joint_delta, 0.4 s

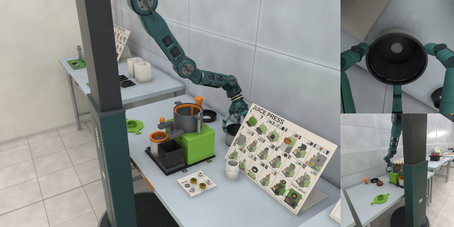R joints 8 25 46 -43 -62 -95, 509 -124 86, 0 0 -100, -26 97 0, 109, tips 0 -63 153, 53 31 153, -54 31 153. Torso joints 811. Base. Camera -348 -1144 860, 38 80 -46, 90 -44 -2

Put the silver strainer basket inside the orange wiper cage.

R500464615526447434485t500509500i487493500m512493500 B500500500
